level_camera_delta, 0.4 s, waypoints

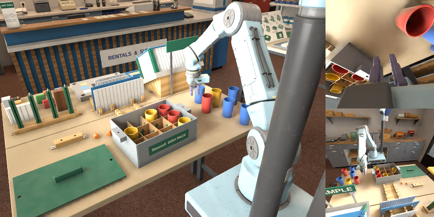R 130 521 1058, 0 100 -1, 99 0 12, 20. Base. Camera 661, -1 50 87, 100 3 0

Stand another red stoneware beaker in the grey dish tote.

R554523551501503500501
